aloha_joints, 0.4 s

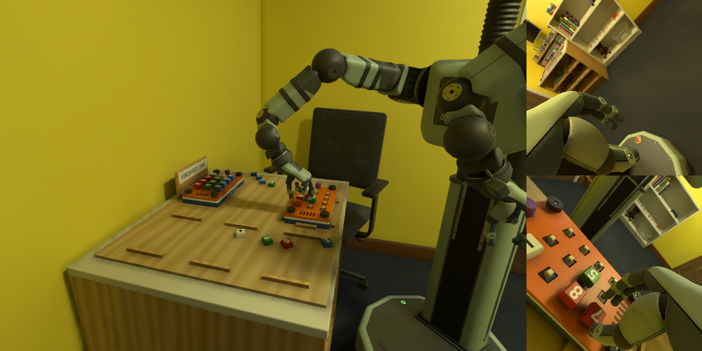R joints 107 7 -23 70 -68 -55 -100, 452 -244 72, -2 -5 -100, -70 72 -2, 33, tips 13 16 105, 20 61 105, 6 62 105, -8 35 51. L joints 128 15 34 111 68 -48 129, 358 238 151, 1 0 -100, 86 -51 1, 35, tips 12 -15 104, 20 -63 105, 6 -63 105, -9 -34 56. Torso joints 711. Base. Camera 948 436 433, -45 -83 -33, -88 48 0
[2.230, 0.261, 0.597, 1.933, 1.179, -0.842, 2.255, 0.43, 0.012, -0.015, 0.104, 0.020, -0.063, 0.105, 0.006, -0.063, 0.105, -0.009, -0.034, 0.056, 1.864, 0.117, -0.394, 1.219, -1.188, -0.954, -1.740, 0.41, 0.013, 0.016, 0.105, 0.020, 0.061, 0.105, 0.006, 0.062, 0.105, -0.008, 0.035, 0.051, 0.711, 0.000, 0.000, 0.000]

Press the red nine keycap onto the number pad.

[2.229, 0.260, 0.596, 1.930, 1.179, -0.843, 2.254, 0.44, 0.012, -0.015, 0.104, 0.020, -0.062, 0.105, 0.006, -0.063, 0.105, -0.009, -0.034, 0.056, 1.842, 0.180, -0.207, 1.101, -1.112, -0.979, -1.527, 0.40, 0.013, 0.017, 0.105, 0.020, 0.062, 0.105, 0.006, 0.062, 0.105, -0.008, 0.034, 0.056, 0.711, 0.000, 0.000, 0.000]
